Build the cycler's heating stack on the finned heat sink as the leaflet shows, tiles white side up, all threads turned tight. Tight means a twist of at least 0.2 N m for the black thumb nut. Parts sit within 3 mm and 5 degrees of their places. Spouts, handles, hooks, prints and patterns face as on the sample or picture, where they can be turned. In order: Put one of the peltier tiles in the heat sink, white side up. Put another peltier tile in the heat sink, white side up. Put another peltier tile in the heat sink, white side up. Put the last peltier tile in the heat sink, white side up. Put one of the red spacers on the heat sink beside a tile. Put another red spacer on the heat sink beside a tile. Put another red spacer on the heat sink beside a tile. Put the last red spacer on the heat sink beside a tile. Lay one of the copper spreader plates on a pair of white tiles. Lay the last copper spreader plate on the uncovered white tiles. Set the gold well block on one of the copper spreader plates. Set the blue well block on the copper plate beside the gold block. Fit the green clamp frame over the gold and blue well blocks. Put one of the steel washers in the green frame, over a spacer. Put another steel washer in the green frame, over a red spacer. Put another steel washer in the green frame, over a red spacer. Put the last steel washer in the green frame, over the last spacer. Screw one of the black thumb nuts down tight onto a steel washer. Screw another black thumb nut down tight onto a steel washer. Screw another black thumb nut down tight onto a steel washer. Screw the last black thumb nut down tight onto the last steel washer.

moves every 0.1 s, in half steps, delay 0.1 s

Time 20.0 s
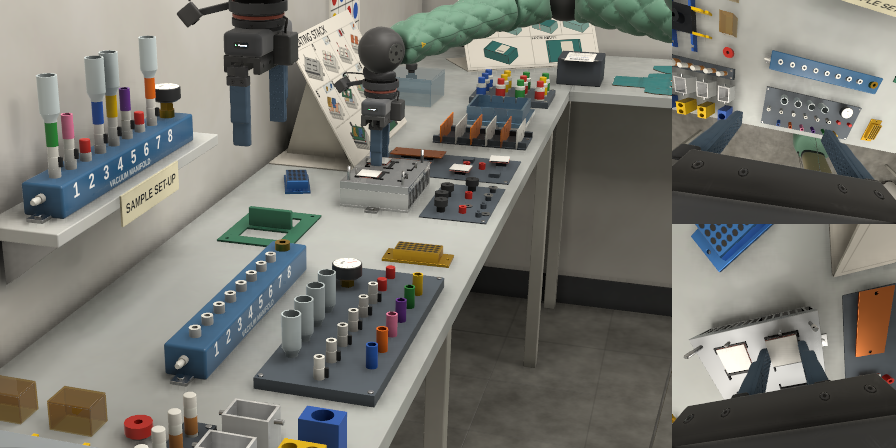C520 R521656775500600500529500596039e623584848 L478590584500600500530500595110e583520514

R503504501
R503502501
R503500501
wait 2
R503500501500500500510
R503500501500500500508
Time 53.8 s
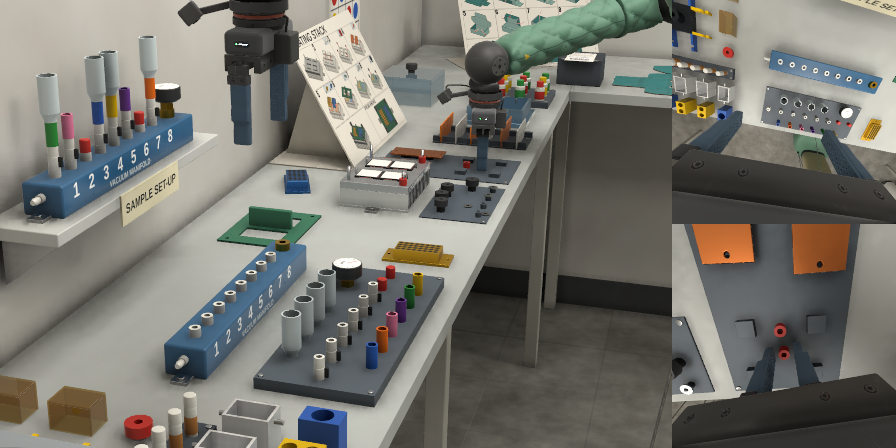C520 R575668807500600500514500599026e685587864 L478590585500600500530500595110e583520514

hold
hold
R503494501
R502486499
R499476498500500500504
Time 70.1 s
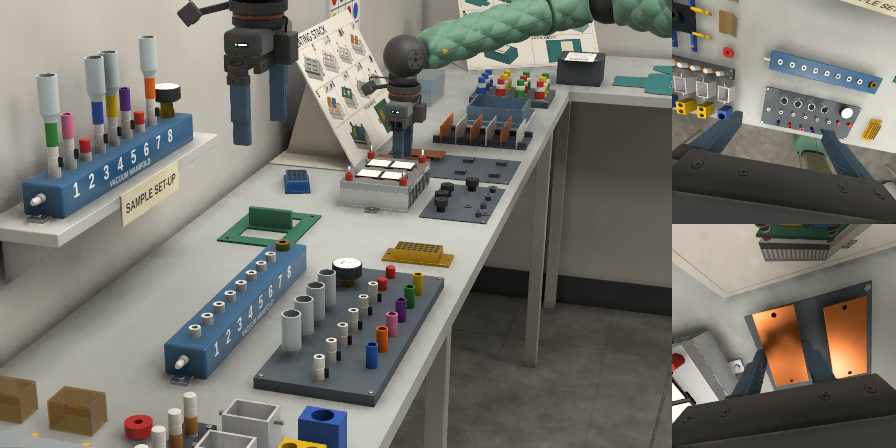C520 R534663808500600500534500594049e649585858 L478590585500600500530500595110e583520514

R493422449500498500500e461472487
R486432425499496498500e447472483
R481448410500496500500e432480476
R481468403500496500500e428492473
R483488407e430500472
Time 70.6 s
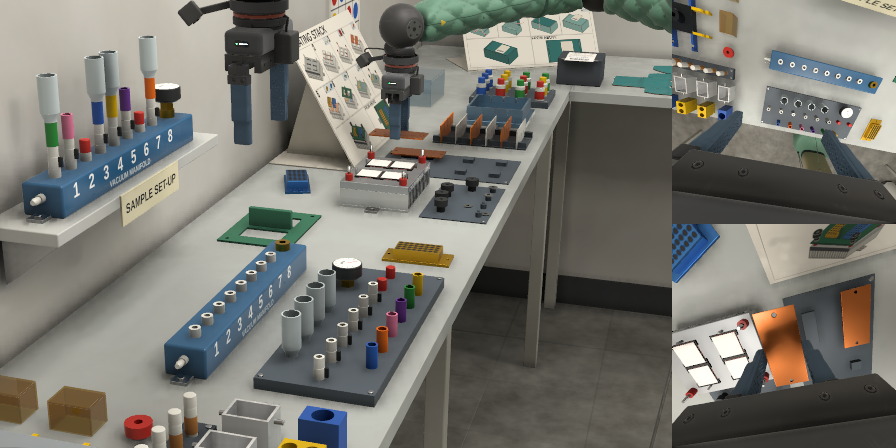C520 R530647790500600501531500595049e637579854 L478590584500600500530500595110e583520514

R484504417498498501500e435504472
R491522441
R496528463500498500500
R500528484500498500500
R502518495
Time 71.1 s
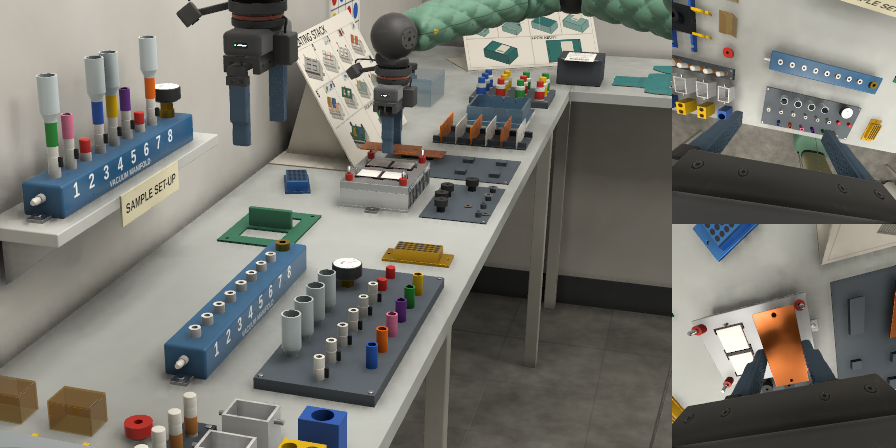C520 R527651773500600500530499596049e626581850 L478590584500600500530500595110e583520514

R503506501
hold
hold
R503500501
R504504503
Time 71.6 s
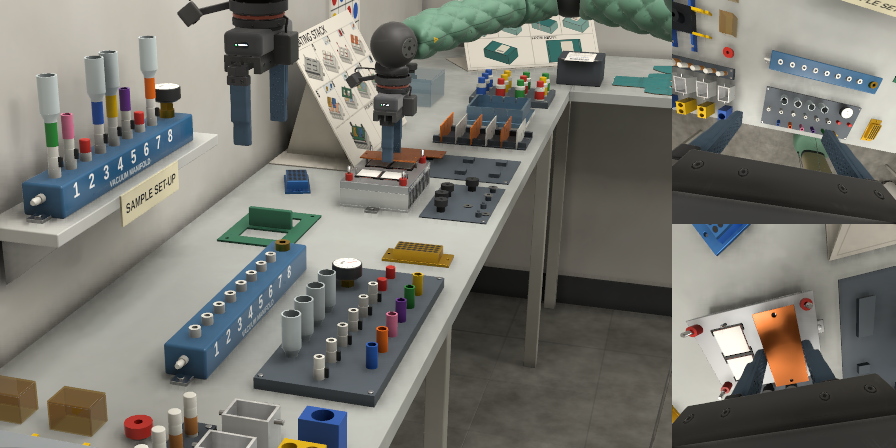C520 R526653773500600500529500596049e626582850 L478590584500600500530500595110e583520513

R504506503
R504506503
R503506501
R503506501
R503504501
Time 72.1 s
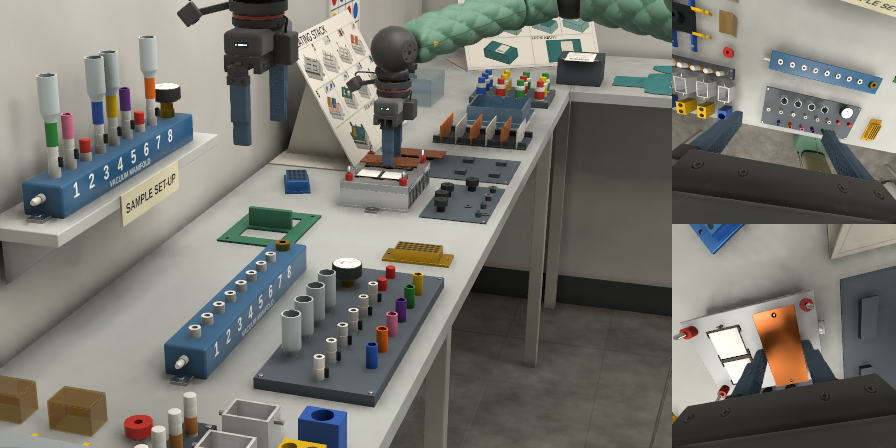C520 R527655773500600500529500596049e626583850 L478590584500600500530500595110e583520514

R503504501
hold
hold
R503500501500500500510
R503500501500500500507
hold
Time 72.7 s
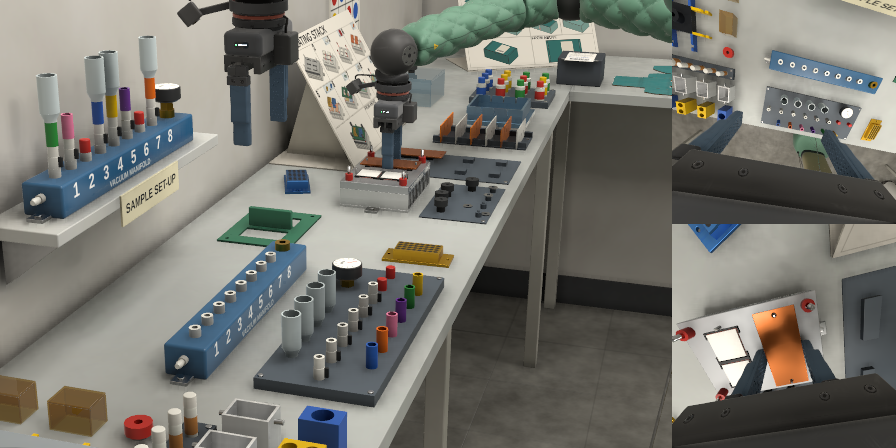C520 R527656773500600500529500596049e626583850 L478590584500600500530500595110e583520514

hold
R503494501
R504486503
R505476509500500500506
R511472533
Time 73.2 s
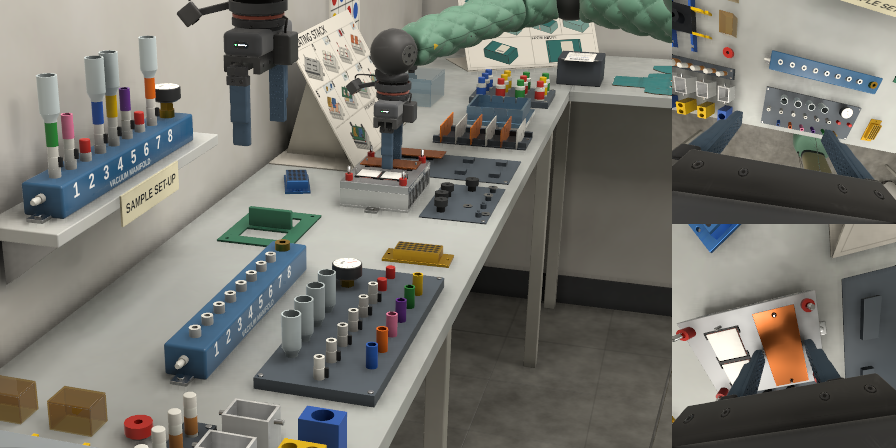C520 R527655774500600500529500596056e627583850 L478590584500600500530500595110e583520514

R521474559e536492517
R529484582498502501500e554494523
R532494596e565500526
R532504601e560506522
R531508599
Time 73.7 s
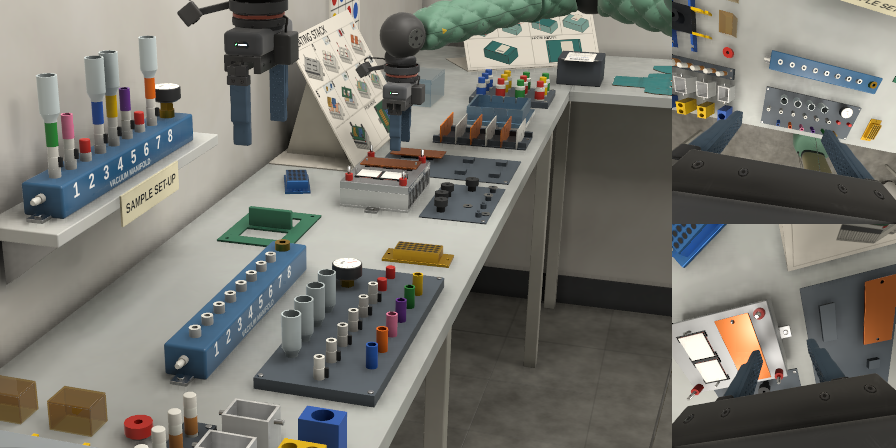C520 R533651793500600500530500595062e644581857 L478589584500600500530500595110e583520513

R532512596
R532516596
R530518593
R527518579e533508507
R522520561e520504503
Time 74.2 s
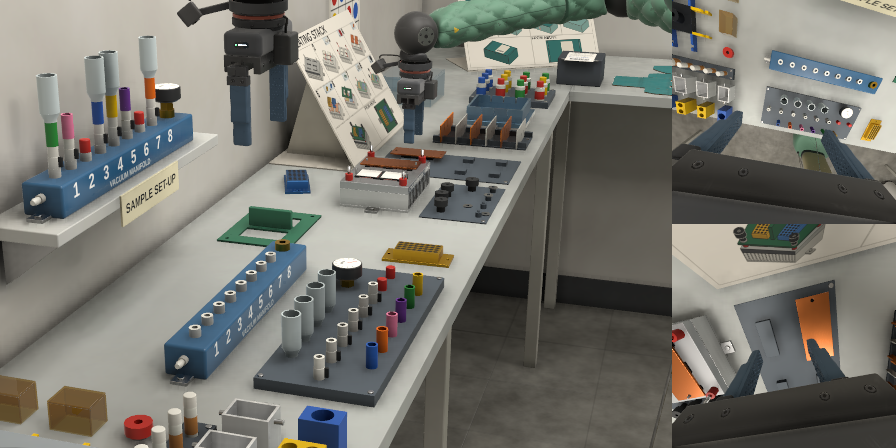C520 R541656819500600499530501595062e661584861 L478590584500600500530500595110e583520513

R515522544
R510518526
R504512511
R502504504
R503498501
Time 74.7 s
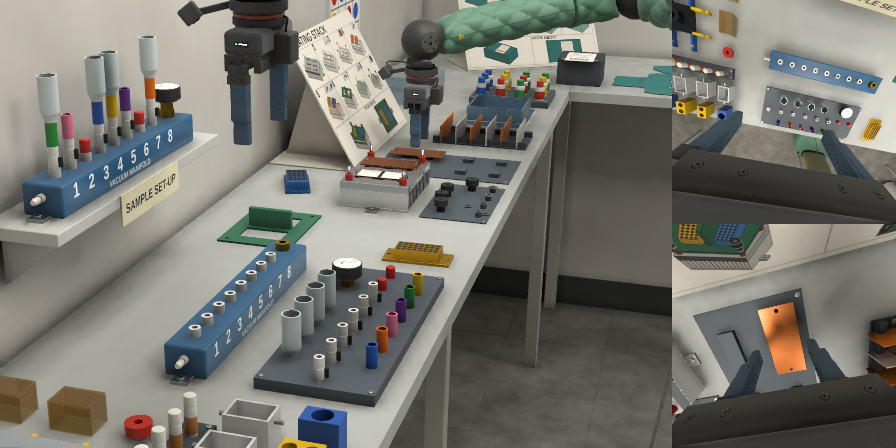C520 R544661828500600500530500595062e664585862 L478590585500600500530500595110e583520514

hold
hold
R502498499
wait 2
R501498497
hold
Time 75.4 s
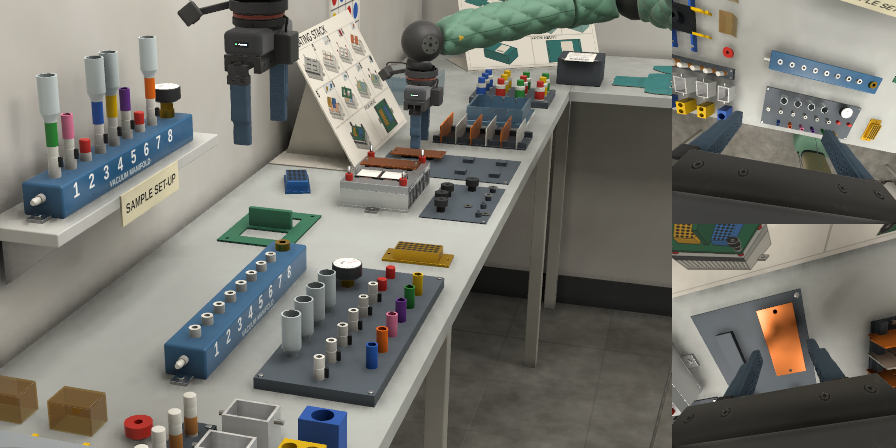C520 R544661828500600500530500595062e664585862 L478590585500600500530500595110e583520514

hold
hold
R502504499
R500510500
R500516500
R500520500
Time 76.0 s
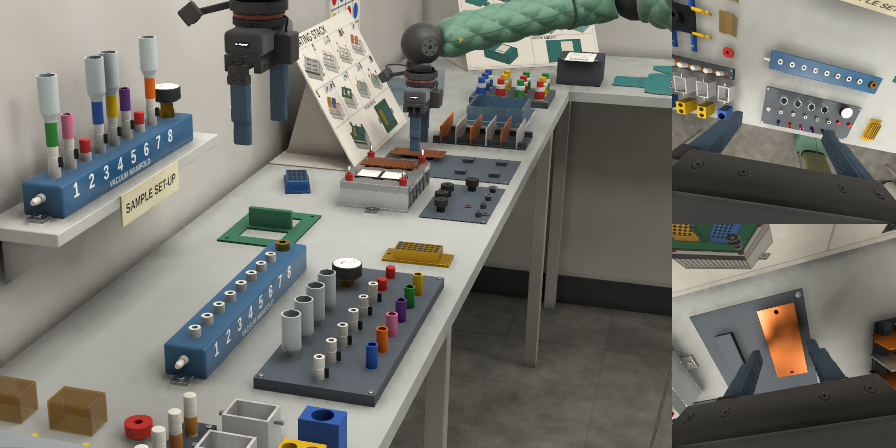C520 R543663828500600500530500595062e664586862 L478590585500600500530500595110e583520514

R500518500
R502510499
R502502499
hold
R502498499500498500478
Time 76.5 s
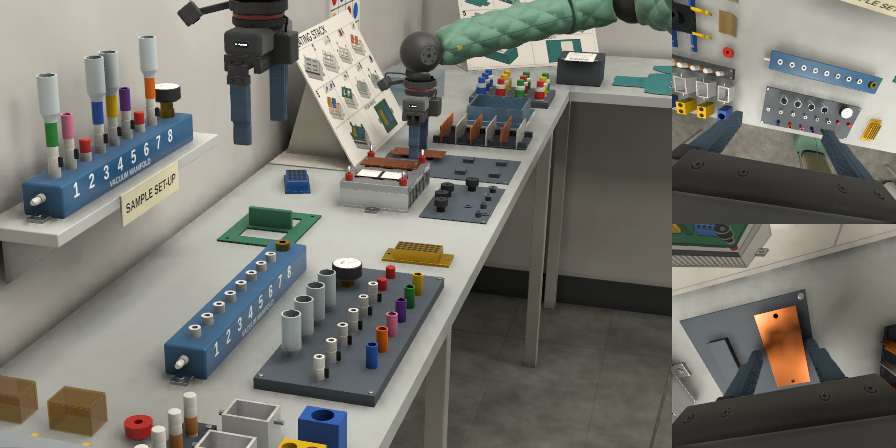C520 R543667828500600500530500595062e663587862 L478590585500600500530500595110e583520514

hold
hold
hold
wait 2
R503494501
R503484501
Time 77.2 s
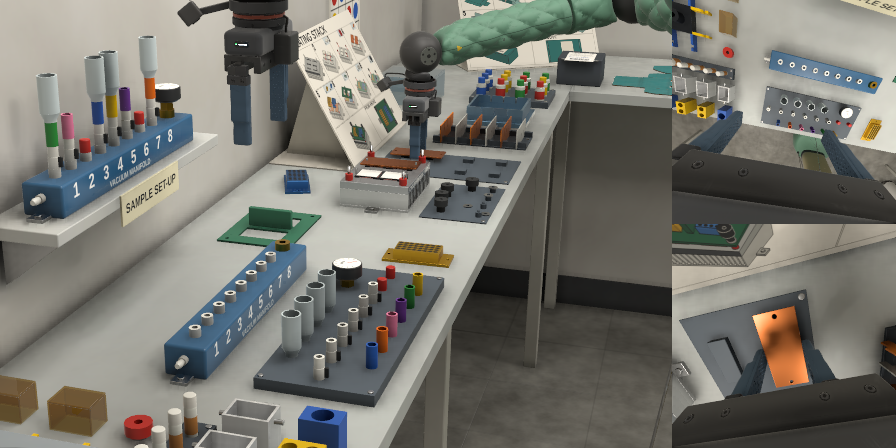C520 R543667828500600500529500596049e663587862 L478590585500600500530500595110e583520514

R501470497
R497452481
R490438460e470482496
R482438434e451478490 Le485492515
R475448418e438480486
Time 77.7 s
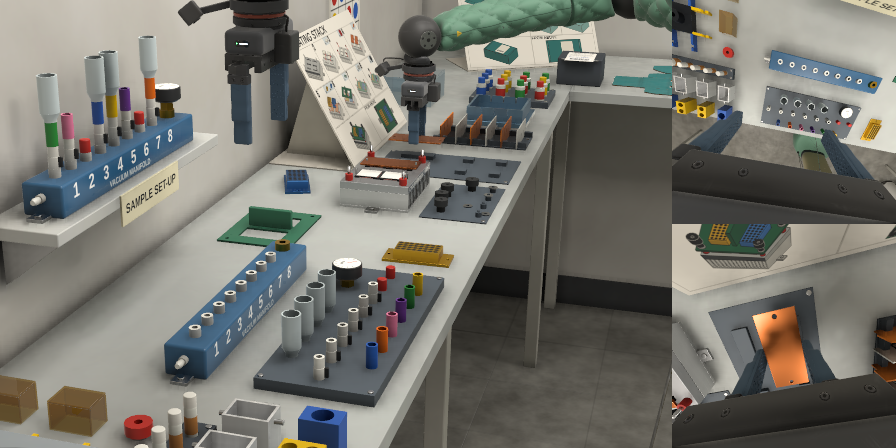C520 R541655819500600500529500596049e659583861 L478589585500600500530500595110e583519514

R474464407
R472470403
R472480403
R471482402500500500500
R472486403e417492470
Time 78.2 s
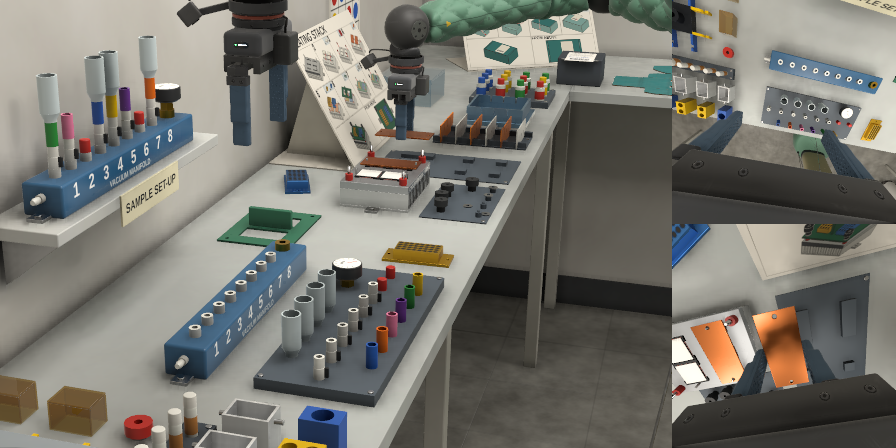C520 R532648793500600500529500596049e642581856 L478590584500600500530500595110e583520514

R473492401e415492466
R473496401
R471498402
R474504411
R478508423
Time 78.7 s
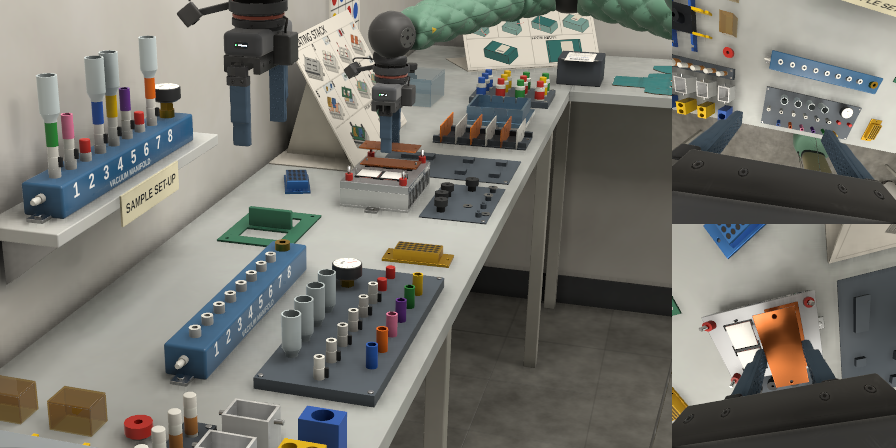C520 R524648766501600500529499596049e621580847 L478590584500600500530500595110e583520514

R485512440e443508467
R488514454e456508474
R495514475e469510481
R501514493e483512489 Le484502513
R500504500
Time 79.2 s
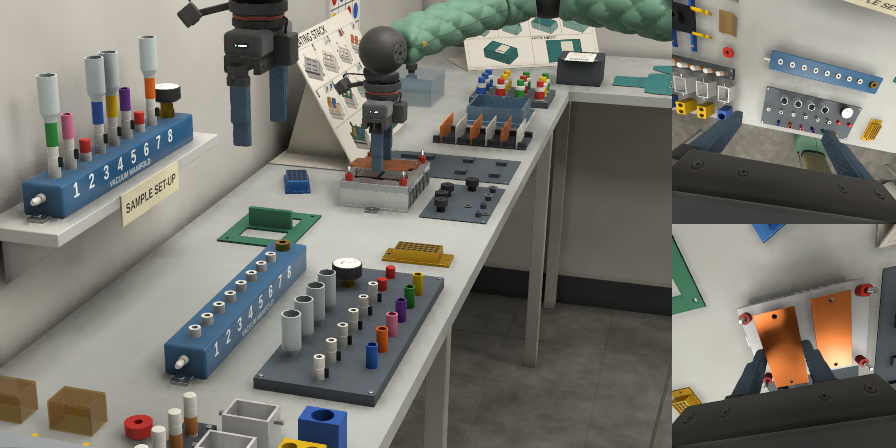C520 R521652756500600500529500596049e613581842 L478589584500600500530500595110e583519514

hold
hold
hold
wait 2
R504496503
R505496504
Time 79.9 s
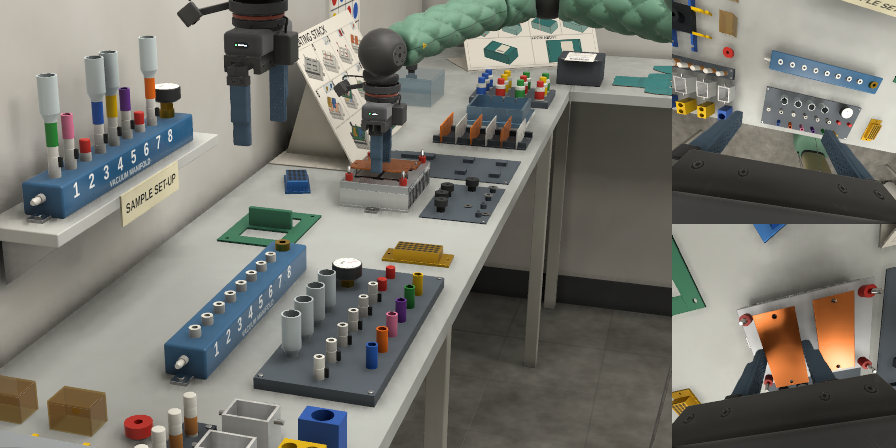C520 R521653756500600500529500596049e613581842 L478590584500600500530500595110e584520514

hold
hold
hold
R503500501
R503504501
R504506503
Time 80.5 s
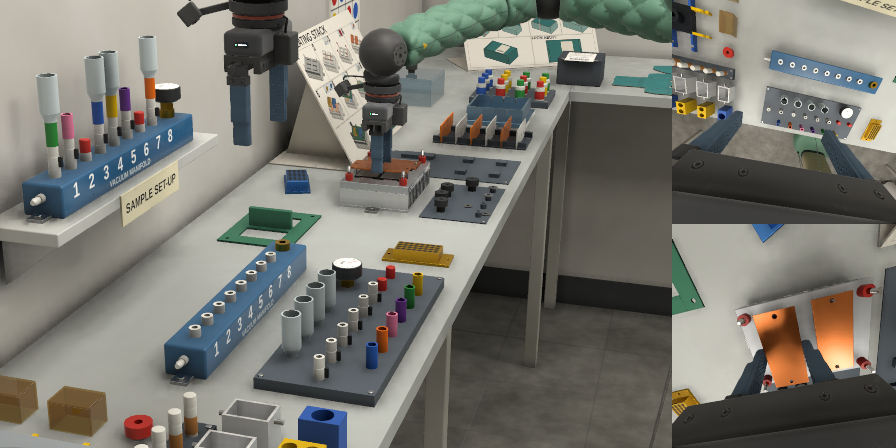C520 R521654756500600500529500596049e613582842 L478590584500600500530500595110e584520514

R504506503
R503506501
R503506501
R503504501
R503502501
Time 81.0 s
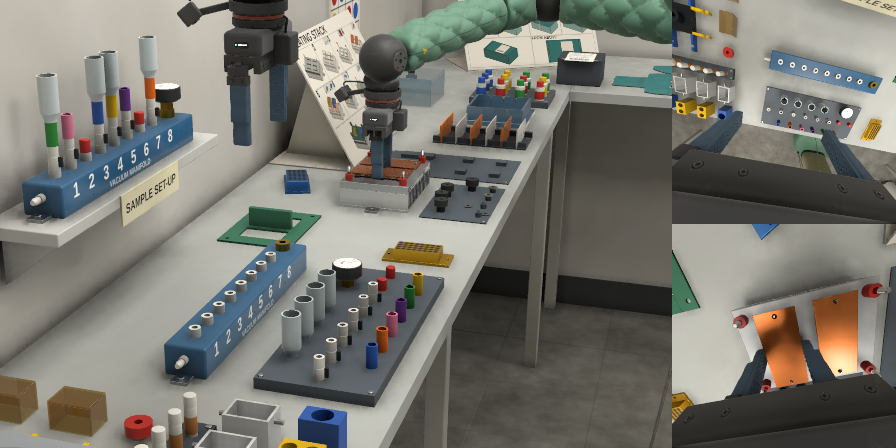C520 R521656756500600500529500596049e613583842 L478590584500600500530500595110e584520514

R503500501
hold
hold
R503498501500500500510
R503498501500500500507
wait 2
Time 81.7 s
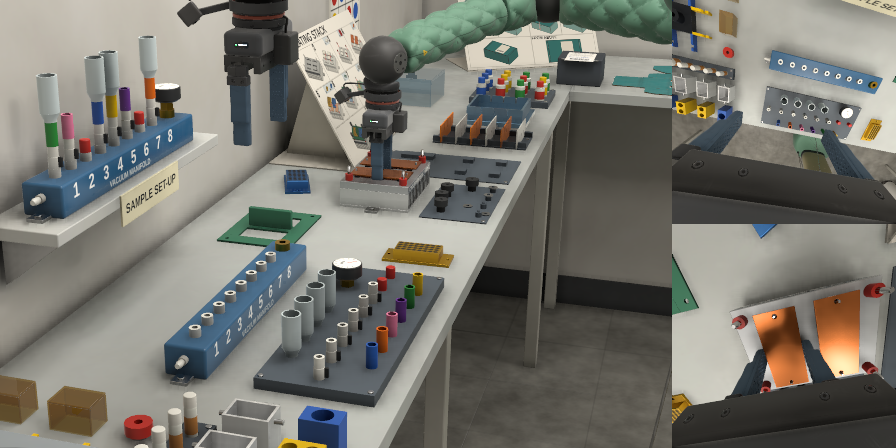C520 R521657756500600500529500596059e613583842 L478590584500600500530500595110e584520514

R503496501
R503486501
R503472496
R505458477
R511452453
